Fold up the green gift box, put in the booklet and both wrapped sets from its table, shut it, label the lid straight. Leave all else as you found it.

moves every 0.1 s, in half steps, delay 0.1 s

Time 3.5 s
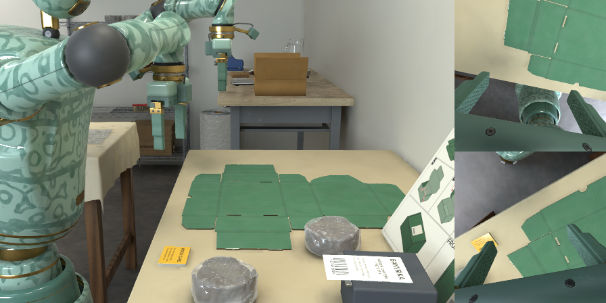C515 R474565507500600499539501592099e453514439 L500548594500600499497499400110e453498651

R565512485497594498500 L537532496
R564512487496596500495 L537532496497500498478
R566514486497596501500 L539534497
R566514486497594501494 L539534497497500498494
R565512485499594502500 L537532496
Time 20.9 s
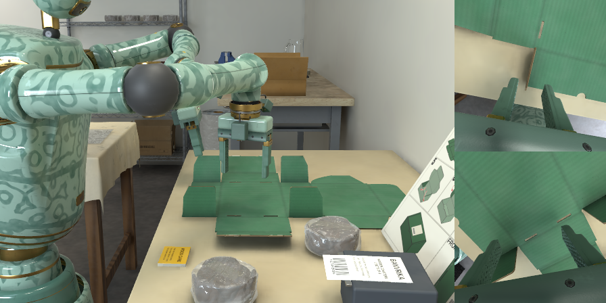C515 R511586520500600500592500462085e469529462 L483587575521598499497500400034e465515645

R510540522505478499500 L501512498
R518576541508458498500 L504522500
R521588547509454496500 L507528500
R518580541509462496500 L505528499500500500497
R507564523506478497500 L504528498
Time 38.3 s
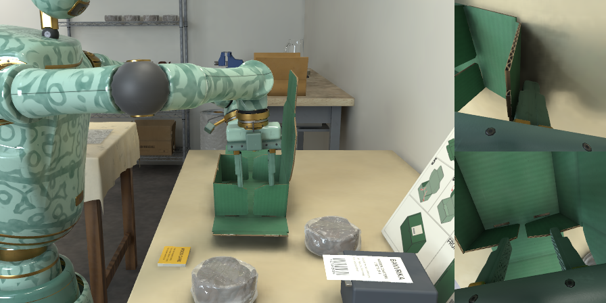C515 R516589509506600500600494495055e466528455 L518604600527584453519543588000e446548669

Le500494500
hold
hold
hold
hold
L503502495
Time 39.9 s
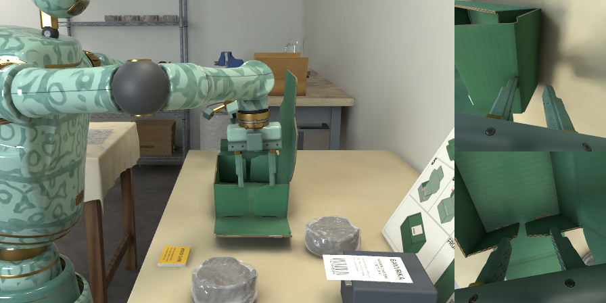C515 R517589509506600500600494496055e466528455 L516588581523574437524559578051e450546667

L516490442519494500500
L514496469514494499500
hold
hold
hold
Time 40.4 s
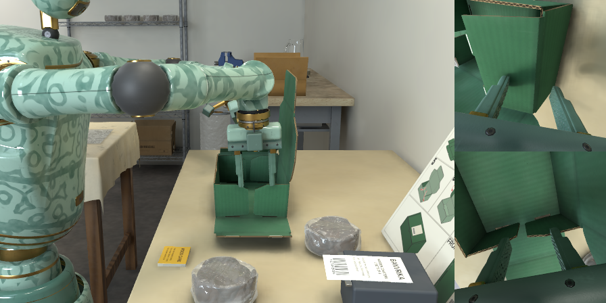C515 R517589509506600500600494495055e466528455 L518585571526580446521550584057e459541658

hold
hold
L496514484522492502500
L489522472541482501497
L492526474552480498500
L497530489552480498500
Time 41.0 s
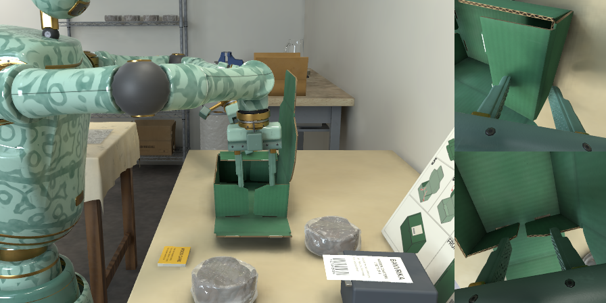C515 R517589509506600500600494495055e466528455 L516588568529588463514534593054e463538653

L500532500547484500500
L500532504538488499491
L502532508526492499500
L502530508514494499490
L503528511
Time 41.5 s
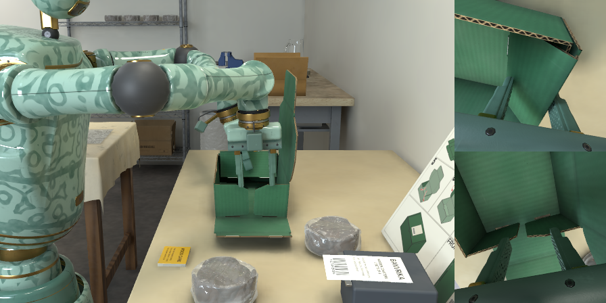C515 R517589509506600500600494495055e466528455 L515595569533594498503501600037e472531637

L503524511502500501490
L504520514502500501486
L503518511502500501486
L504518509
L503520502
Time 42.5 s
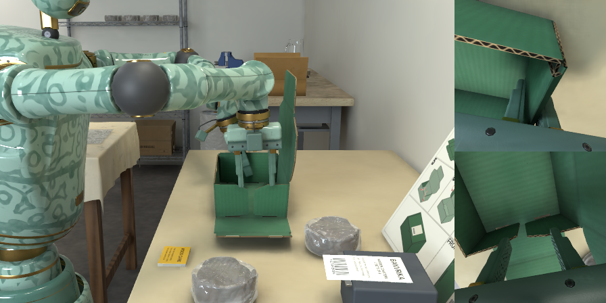C515 R517589509506600500600494495055e466528455 L515601571533594499502500600014e471534638

hold
hold
L503510499499500502496
L504516498
L504522498
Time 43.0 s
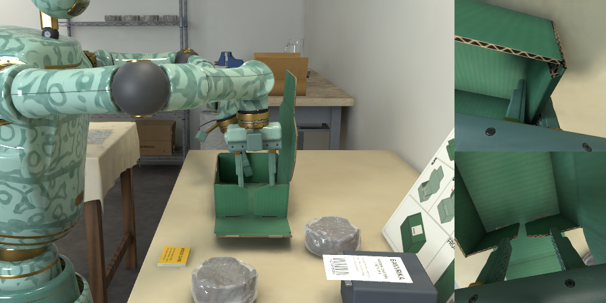C515 R517589509506600500600494495055e466528455 L515601572533594499502500600012e471534638

L502528497
L502530497500500500497
L502528497499500502497
L502528497499502502497
hold
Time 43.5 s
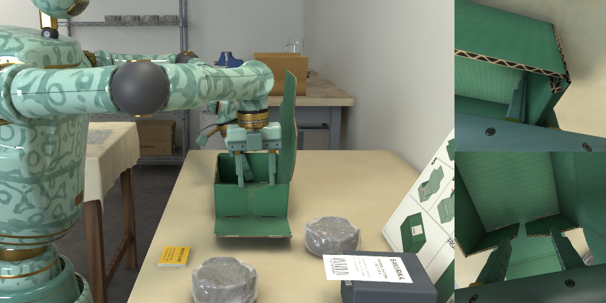C515 R517589509506600500600494495055e466528455 L515604572533594500502499600010e472536637

L503524495500502500497
hold
hold
hold
L504528498
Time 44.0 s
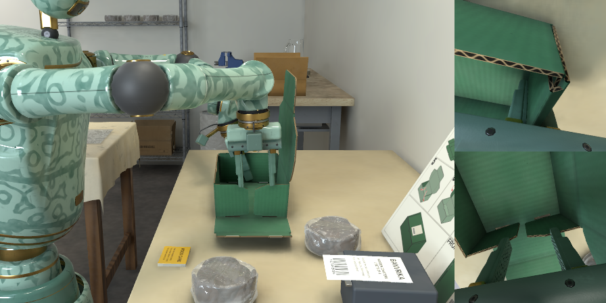C515 R517589509506600500600494495055e466529455 L515604572532595500502499600009e472536637

L504532498
L503536499
L504538498
hold
hold
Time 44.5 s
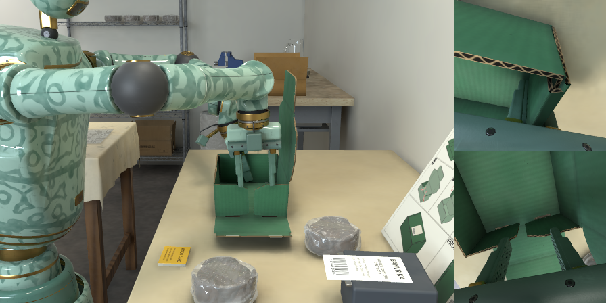C515 R517589509506600500600494495055e466529455 L515605572531595500502499600009e472536637

L505532499
L505532499499502495500
hold
hold
L505524499
R500520496500502504500 L505518499
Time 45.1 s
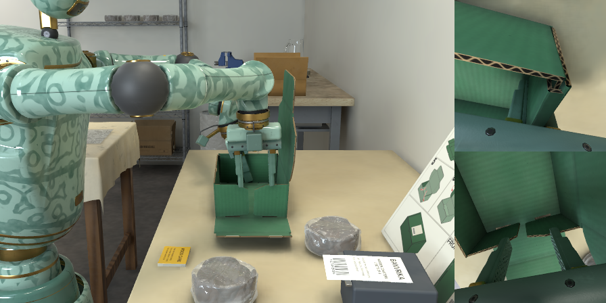C515 R517589509506600500600494495055e467529455 L515605572531595500502500600009e472536637

R496492484499510502500
R488464465502522497500
R483456439505544487500
R481470414510566483500 L505516499
R484488405518576485500
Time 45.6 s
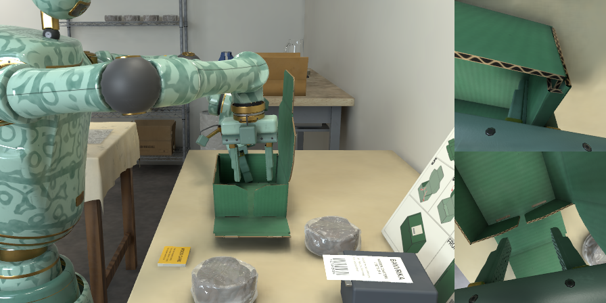C515 R514583502510599501597490478056e462526447 L515605572531595499502500600009e472536638

R489496408527578490500
R498504413537576496503
R505508417546574501505
R510518429550570506500
R508528444555566509500
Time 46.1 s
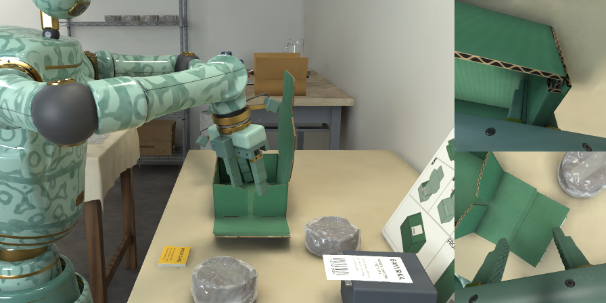C515 R511582478524596516559499419061e443534425 L515605572530595500503500600009e472536638

R505544468556556512500
R504556489555546514500
R505568512541528510500
R503572527524512503503
R501550533
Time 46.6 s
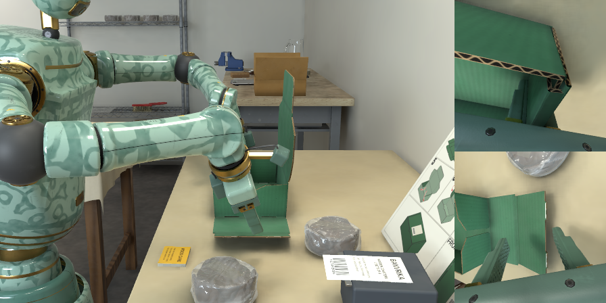C515 R512594471529584546515544411061e430545418 L515605572530595500503500600009e472536638

R502520532
R501498526500498500500
R500486519
R500474523
R502466529
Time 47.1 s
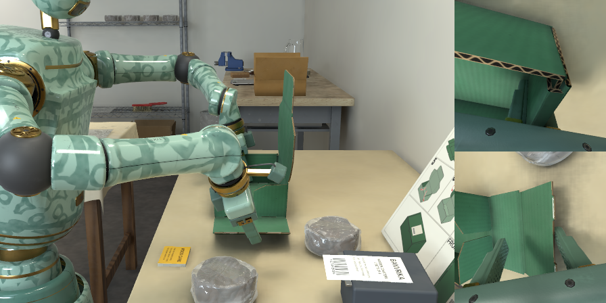C515 R512599478530582549514547413065e432548419 L515605572530595500503500600009e472536638

R502462536
R502462543
R502470548
R502478548
R502490552
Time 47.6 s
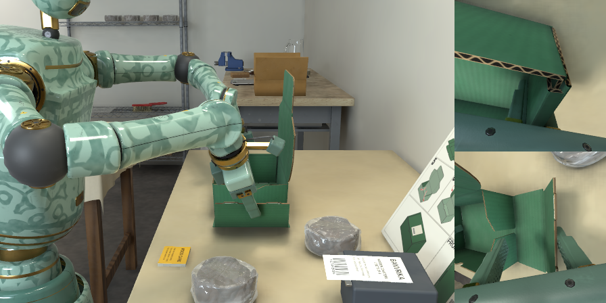C515 R512589488530582549514547413065e436546421 L515605572530595500503500600009e472536638

R501498557
R503510558
R503514550
R502500513
R500482472499500502500
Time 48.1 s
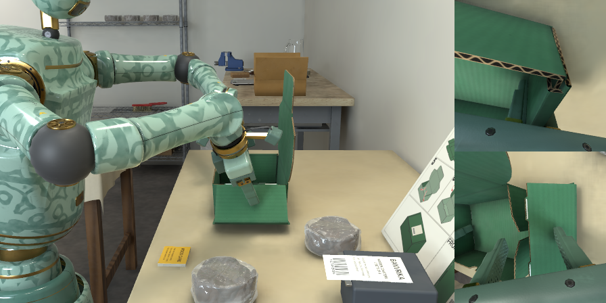C515 R513589501530582549514547413065e443547427 L515605572530595500503500600009e472536638

R500478444495502501500
R503486432487504502479
R504498414481506500500
R506512396479508499460
R506522387481508500460
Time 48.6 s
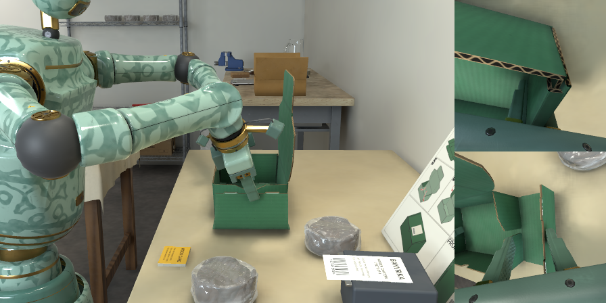C515 R513585487531586541512539409044e438543422 L515605572530595499503500600009e472536638

R505528394486506501484
R503520432490502501500
hold
R504502498
hold
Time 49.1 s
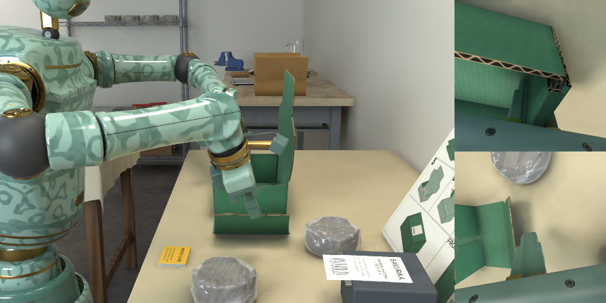C515 R513589466532590530508529405000e431542418 L515605572530595499503500600009e472536638

R502506501
R500534512504500500500
R497564524507498500500
R498570534510496499500e503526506
R499556546514496499500e507522509
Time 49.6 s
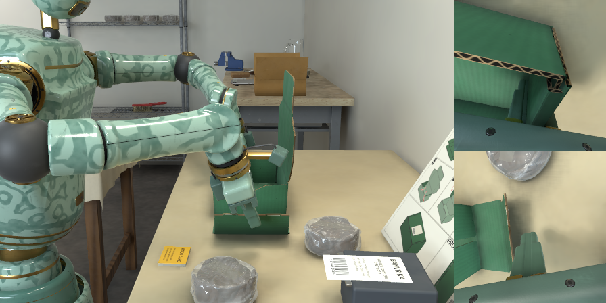C515 R513596468532589533509532405000e432545419 L515605572530595499503500600009e472536638

R499534560519496500500
R501518566519494500500
R501504545513494501500
R501500517
hold
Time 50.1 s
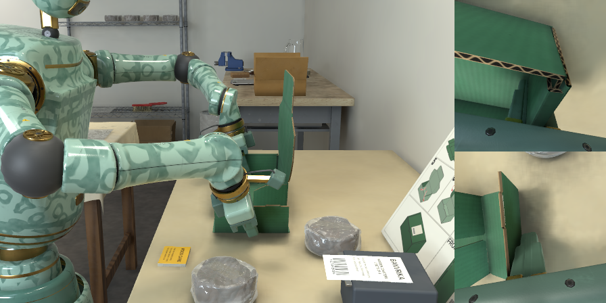C515 R513604482530584546513544411000e434550421 L515605572530595499503500600009e471536637

hold
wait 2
R503502499
R503504499
hold
hold
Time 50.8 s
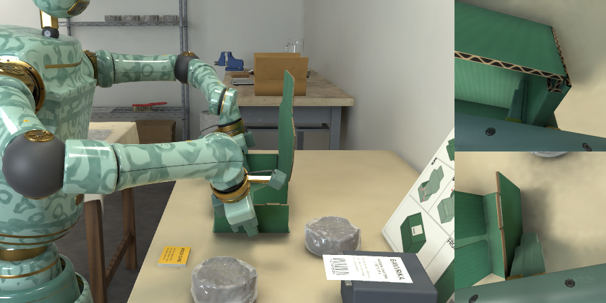C515 R513605482530583547513545412000e435550421 L515605572530595499503500600009e471536637

hold
R502502504
R502500508501500498500
R502490513510498499500
R500478516516494500512
R497458517521492501500
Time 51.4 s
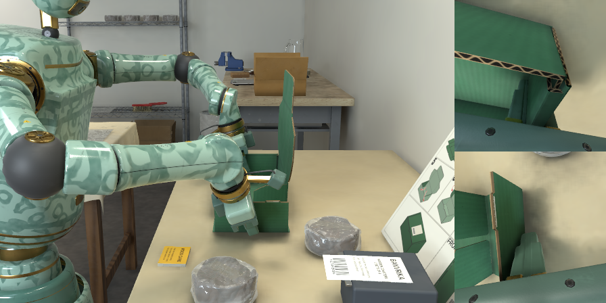C515 R513604483530582549514547413000e435551422 L515605572530595499503500600009e471536637

R497442521522492499527
R496440546516494500500
R497448572509496501510
R499458588
R500470591497500501522
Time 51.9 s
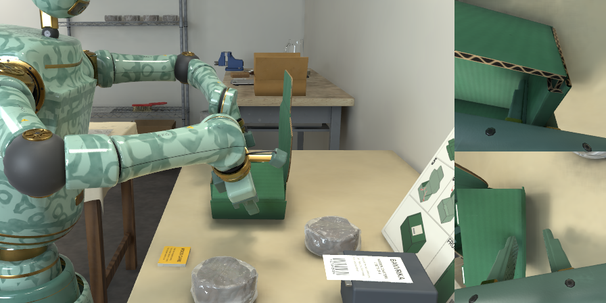C515 R512591493528574562518559421036e436550422 L515605572530595499504500600009e471536638

R508480577486504501500
R515488558478508501500
R515496530486506501500
R508500510
R504500500498500499500
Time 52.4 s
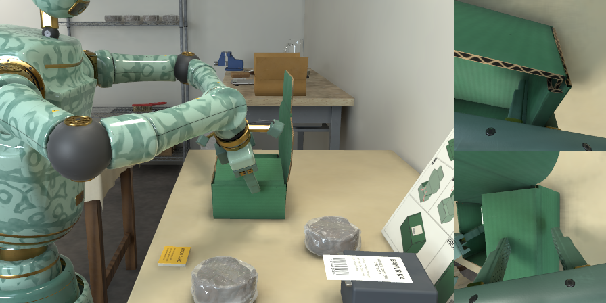C515 R514586510529580553515551415058e448547430 L515605572530595499504500600009e471536637

hold
hold
R497512512480506502500
R497522521459514503497
R497528521448518502500
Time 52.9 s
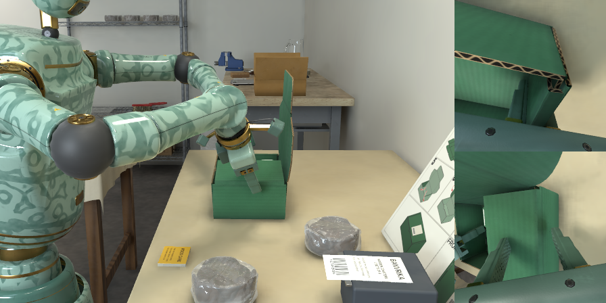C515 R514586510530583548514546412058e450546432 L515605572530595499503500600009e471536638

R497532510448518502497
R497532501455516501500
R498532496462514501493
R500532493474508501500
R501530491486504501490
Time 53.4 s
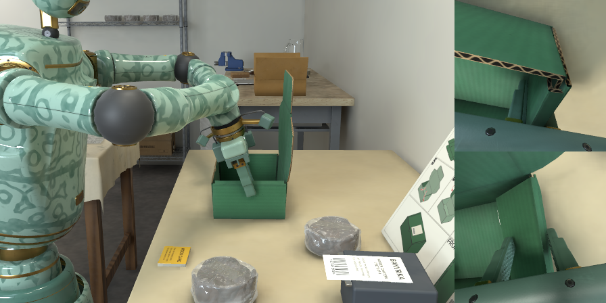C515 R514593513533594506499507400046e462537446 L515605572530595499503500600009e471536637

R500526488
R501524487497500501486
R501520487
R502516489500500500490
R501516491
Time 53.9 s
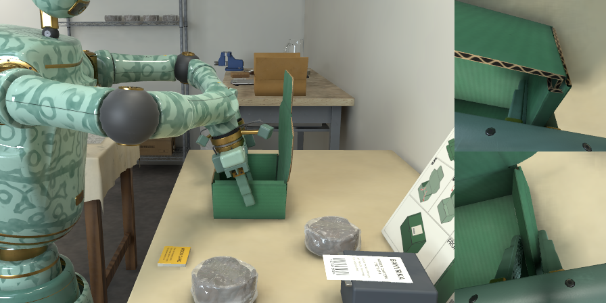C515 R513599510533594500498500400023e462538447 L515605572530595499503500600009e471536637

R502516497499500502500
R502516497
hold
hold
hold
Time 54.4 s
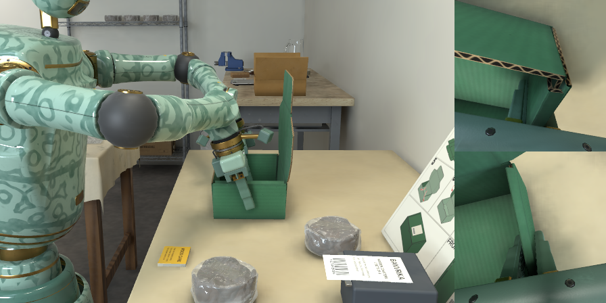C515 R513601509533594500498500400014e462539447 L515605572530595499503500600009e471536637

hold
hold
hold
hold
R501508498500500500496
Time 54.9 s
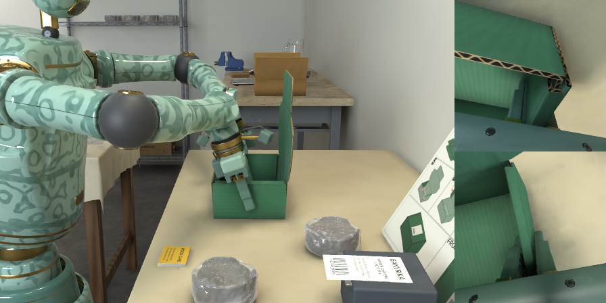C515 R513601509533594500498500400014e462539447 L515605572530595499503500600009e471536637

R501514498
R502520501
R502526501499500502497
R502528501
R502530501501500503497
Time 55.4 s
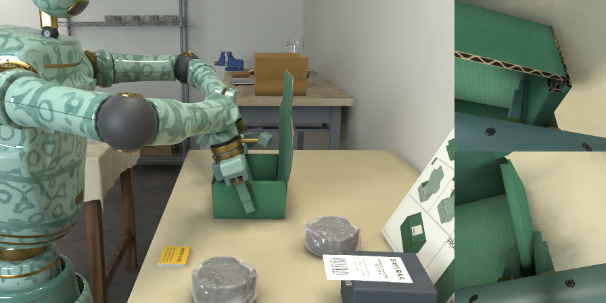C515 R513603509534594499497500400011e462540447 L515605572530595499503500600009e471536637

R502526501
hold
R502522504502498501497
R502520504
R502522504
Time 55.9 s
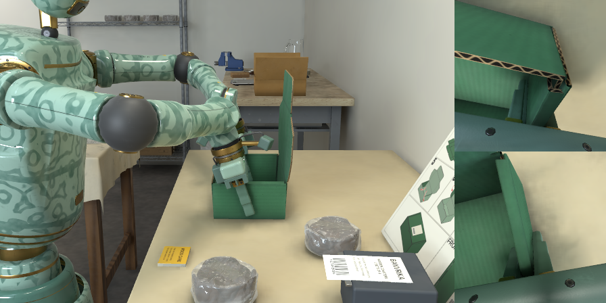C515 R513604509532595498497499400009e462541447 L515605572530595499503500600009e471536637

R502526501
R503530499
R503534499
R503538499
Re498512496
hold
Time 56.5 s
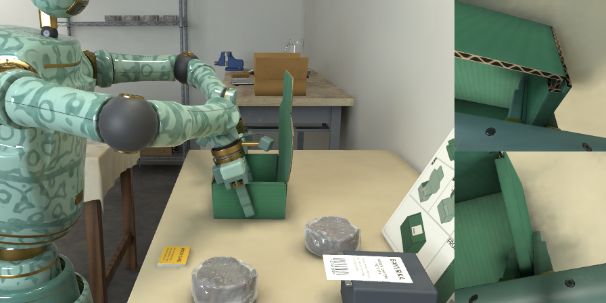C515 R513605509532595498496499400010e462541448 L515605572530595499503500600009e471536637

hold
hold
R503516499501498498500 L504508500499500497500
R504502500 L503500499500498500500
R518500501501486498500 L489500498501484498500
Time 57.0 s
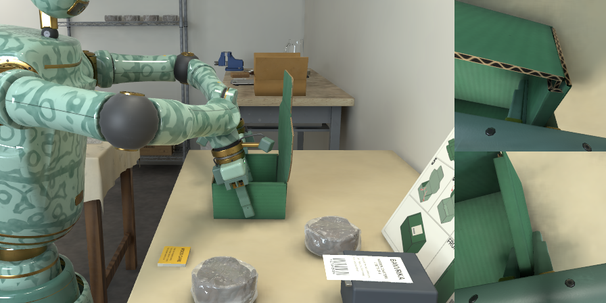C515 R513605509531595498496499400009e463540448 L515605572530595499504500600009e471536638

R533498503502470497500 L473500498500470496500
R544498508502458497500 L456500495499458497500
R548500512502452497500 L451500492499452497500
R545500518502456497500 L453502489499454497500e509472468
R536500517502464497500 L460502488501462498500
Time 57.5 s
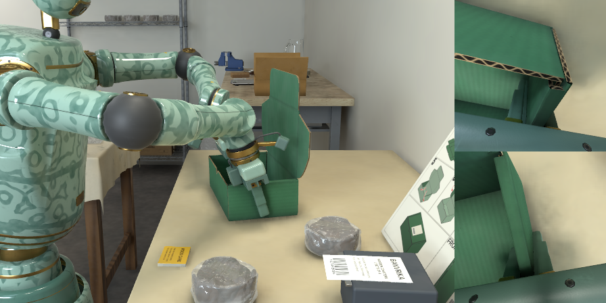C515 R522605510530595506524499403009e463540449 L507605571529595507476500597009e473533634

R522500513501478498500 L477502491500478500500
L493504496
hold
R499500502
R499500502503500499517 L499502497500500500517
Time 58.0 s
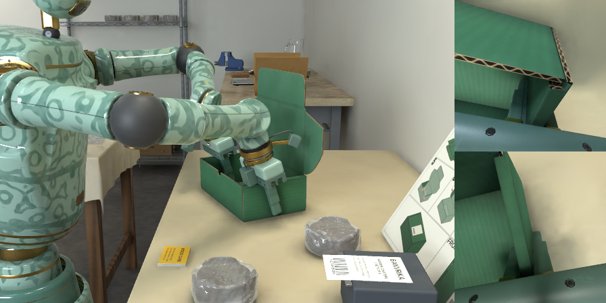C515 R527605511529595511541499409009e465540452 L502605570528595513459500591009e474529630

R500500500 L501502498
R501492498500500500516 L503492499500500500519
R498452496 L499452497
R491406495498500499505 L493406496501498498505
R481390489498494499500 L483386506498492499500
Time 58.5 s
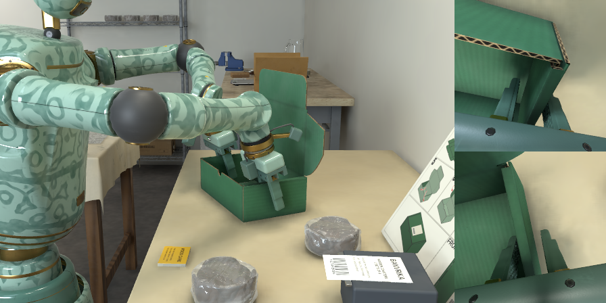C515 R527598511528595511541499409035e465538451 L503598569527595513459500591035e473527631

R469406477497488501509 L475396522495482501505
R449446453495472504500 L464424553485458505500
R426482428490454508509 L449450582479436508505
R414500414488446509500 L439464599475426511500
R410504412488444509509 L437466602475422511505
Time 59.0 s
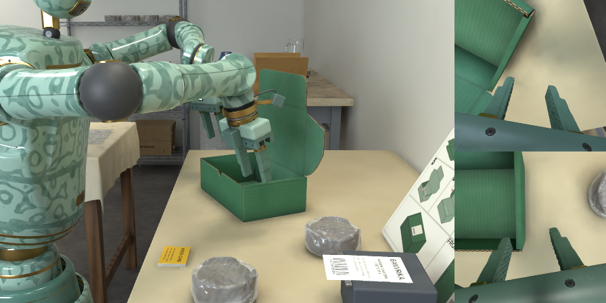C515 R514582500523597513562496422053e457527440 L493577582521597510430508571045e465510643

R409506411488442509500 L439466603475420511500
R408508408488442512509 L444468595476426509500
R411508408488444512500 L463480559484454507500
R410508409488444509509 L483494520495482504500
R411508408488444509500
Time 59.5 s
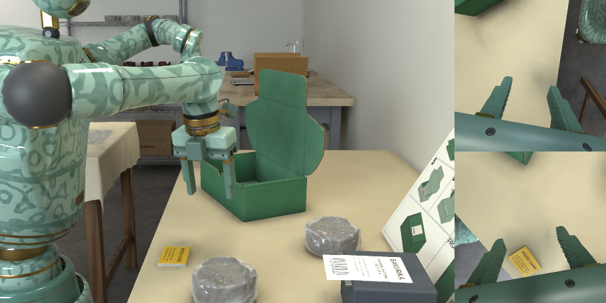C515 R490584477509599511593496463080e437526422 L481570604512599499403512521050e443510668

R416506413488448509500
R445504447490466508500
R477502480
L502500501
hold
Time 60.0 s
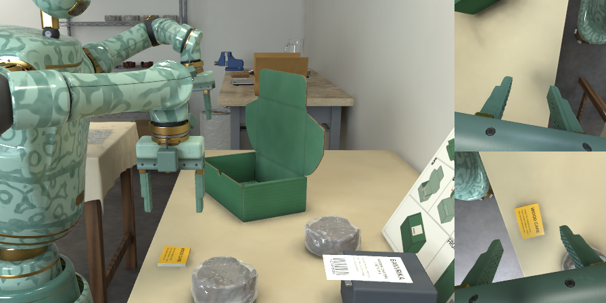C515 R476585463501600505600500493080e421527414 L481570603511599500403511520050e443509668

R498500499500500500500
hold
L497498501
L496496502
hold
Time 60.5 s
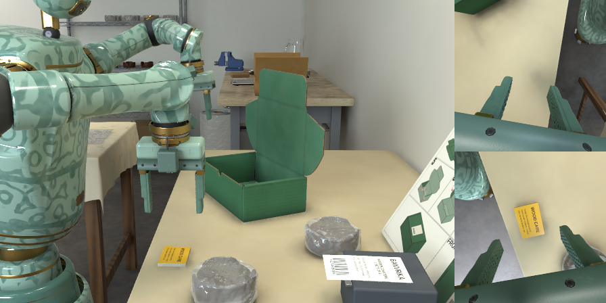C515 R476585463501600505600500493080e421527414 L481570603511599500403511520050e443509668

L496498502
L497500501
hold
R500502500500500500495
R500534500
R498570499
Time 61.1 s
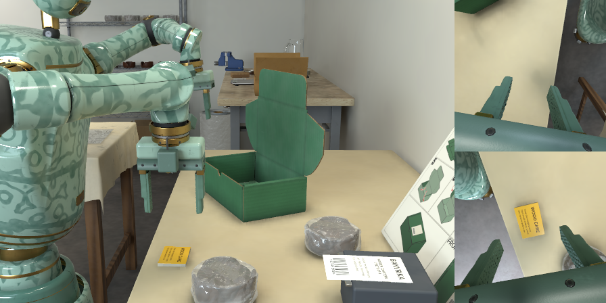C515 R476585463501600505600500493080e421527414 L480570604511599500403511520050e442509668

R498588499500500500496 L500500500
R499584497
R498568499e508512502
R500546500
R500524500
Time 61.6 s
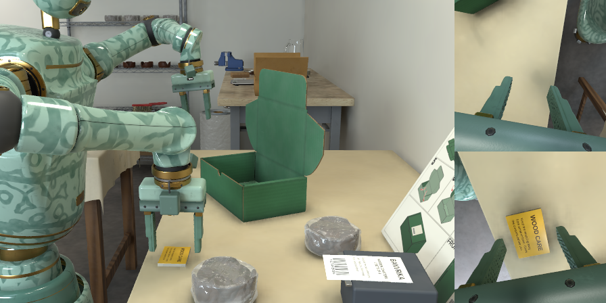C515 R476605462500600505600500493071e423533414 L481570604511599500403511520050e442509668

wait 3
R500502500
R500500500
hold
R500500500501500498464
hold
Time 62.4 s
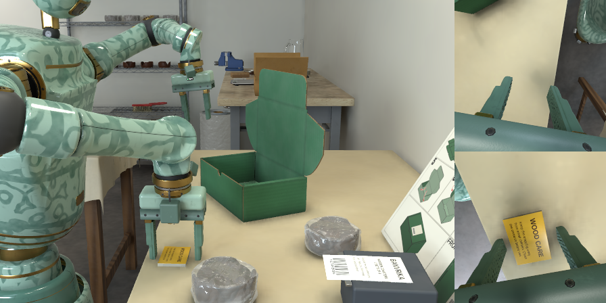C515 R476607462500600505600500493071e424533414 L481570604511599500403511520050e442509668

hold
R500500500500500500500
R500492500
R500450500
R499404502
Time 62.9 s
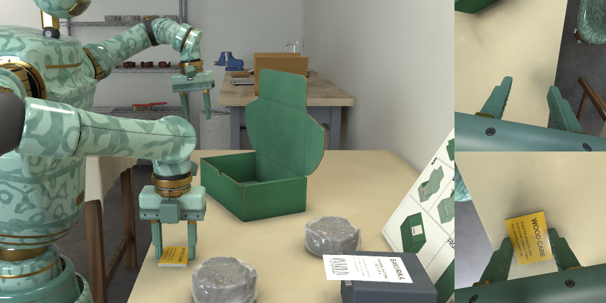C515 R476607462500600505600500493049e423533414 L481570604511599500403511520050e442509668

R501396517500498500500
R509412536499494502500
R522446569499488502500
R531474600500484500500
R535490614500482500500e597474560
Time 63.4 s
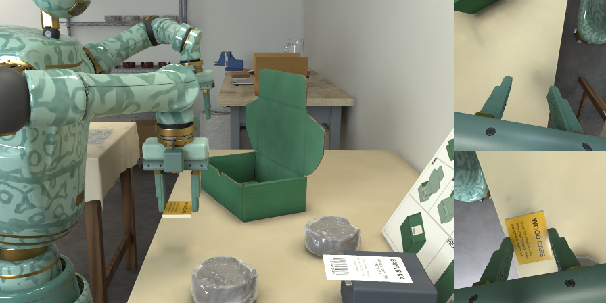C515 R479586470500600505600500497049e428526417 L480570604511599500403511520050e442509668

R536492616502482501500
R536492616503482499500
R536492616503482499500
R536492616501480498500
R537492617501480498500
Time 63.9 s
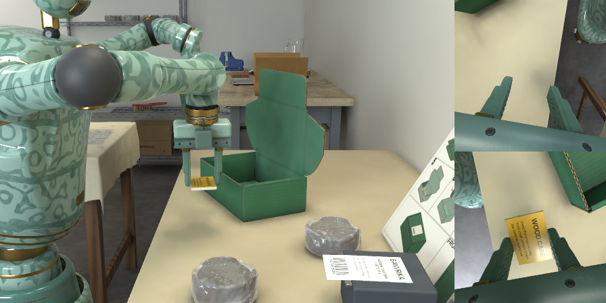C515 R489584500499600505599500513049e453521436 L481570604511599500403511520050e442509668

R537492617503482499500
R536492616503482499500
R537492615501482498500
R538492616501482498500
R537494617503482499500
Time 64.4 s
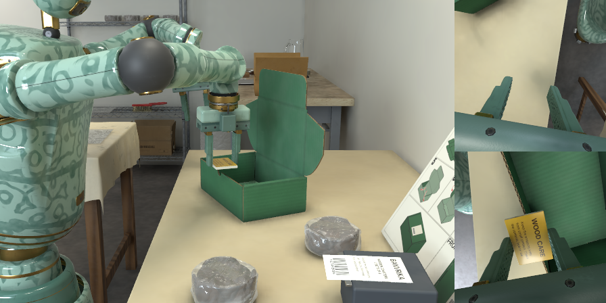C515 R500582530498600504595501530049e469520464 L481570604511599500403511520050e442509668

R534494608504482498500
R520494568502488497500
R508496526
hold
hold
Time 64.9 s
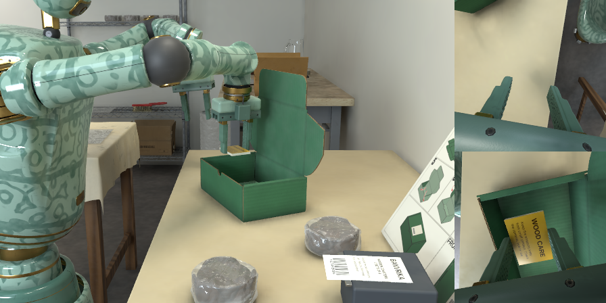C515 R507581552498600505591500541049e472520487 L481570604511599500403511520050e442509668

hold
hold
hold
R499498497
hold
